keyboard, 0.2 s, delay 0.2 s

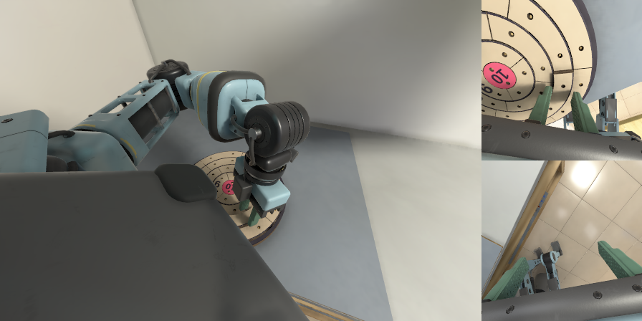R 376 229 -202, 0 100 0, 47 0 -88, 110. L 17 338 158, -16 98 -15, 45 -6 -89, 31. Base. Head 52 47. Camera 410, 0 73 68, 100 0 0

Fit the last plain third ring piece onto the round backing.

L> a14 f1 s6 i1 j3 x19
